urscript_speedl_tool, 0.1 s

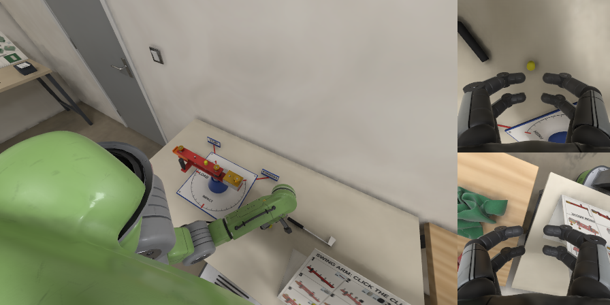R 652 656 -234, 0 100 0, -98 0 21, 28, tips 18 -22 130, 18 22 130, -18 22 130, -18 -22 130. L 181 787 219, 0 100 1, -90 0 -44, 24, tips 19 20 130, 18 -20 130, -18 -20 131, -18 20 131. Base. Camera 851, 0 79 61, 100 0 0

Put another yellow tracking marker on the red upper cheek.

speedl(in_tool([0.000, 0.000, 0.000, 0.00, 0.00, 0.00]), a=5) # right
rq_move(198) # right
set_thumb([0.000, 0.000, 0.000]) # right
set_index([0.000, 0.000, 0.000]) # right
set_middle([0.000, 0.000, 0.000]) # right
set_ring([0.000, 0.000, 0.000]) # right
speedl(in_tool([-0.012, -0.022, 0.112, -0.01, 0.00, -0.04]), a=5) # left
rq_move(206) # left
set_thumb([0.000, 0.000, 0.000]) # left
set_index([0.000, 0.000, 0.000]) # left
set_middle([0.000, 0.000, 0.000]) # left
set_ring([0.000, 0.000, 0.000]) # left
set_base([0.000, 0.000, 0.00])
